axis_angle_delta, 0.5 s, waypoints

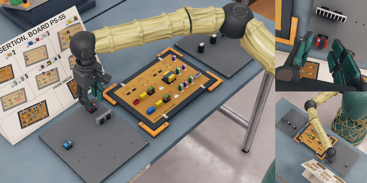R 766 244 71, 0 0 -100, -8 100 0, 43. Camera -69 724 1102, 53 -44 -72, -63 -77 0

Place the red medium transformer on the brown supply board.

position: 0.1 0.3 -3.1; rotation: 0.55 -0.43 0.72 0.7
